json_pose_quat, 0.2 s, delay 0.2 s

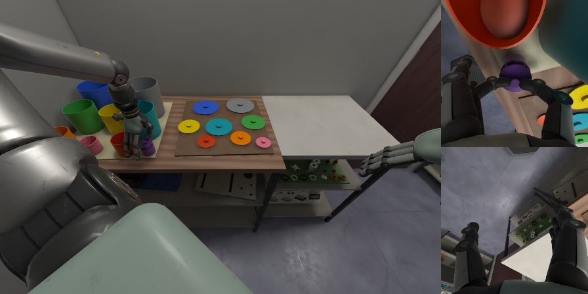R 545 -128 235, 0 0 -100, 0 100 0, 126, tips 0 -75 145, 23 74 147, 0 74 147, -23 74 147. L 304 632 66, 1 0 -100, 94 34 1, 11, tips 0 16 128, 23 -78 145, 0 -13 130, -23 -77 145. Base. Head 40 45. Camera 116 55 563, 54 45 -71, 64 -77 0
{"right": {"position": [0.545, -0.128, 0.235], "rotation": [0.000, 0.000, -1.000, 0.001], "gripper": 0.126, "thumb": [0.000, -0.075, 0.145], "index": [0.023, 0.074, 0.147], "middle": [0.000, 0.074, 0.147], "ring": [-0.023, 0.074, 0.147]}, "left": {"position": [0.304, 0.632, 0.066], "rotation": [0.002, 0.575, 0.818, 0.003], "gripper": 0.011, "thumb": [0.000, 0.016, 0.128], "index": [0.023, -0.078, 0.145], "middle": [0.000, -0.013, 0.130], "ring": [-0.023, -0.077, 0.145]}, "base": [0.000, 0.000, 0.000], "head": [0.699, 0.787]}

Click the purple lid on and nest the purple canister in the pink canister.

{"left": {"position": [0.303, 0.634, 0.053], "rotation": [0.002, 0.575, 0.818, 0.002], "gripper": 0.000, "thumb": [0.000, 0.004, 0.121], "middle": [0.000, 0.007, 0.116]}, "head": [0.697, 0.787]}
